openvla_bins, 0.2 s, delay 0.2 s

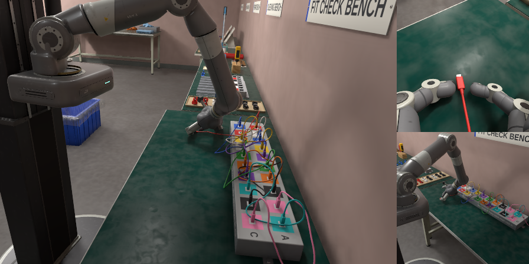R -7 -5 1320, -44 41 80, 77 -29 57, 23, tips 0 -24 158, 30 125 157, 0 22 160, -30 123 158. Base. Camera 1280, 6 -92 -39

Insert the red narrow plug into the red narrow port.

128 128 128 128 129 128 20 128 129 128 128 128 128 128 126 128 128 128 128 128 128 128
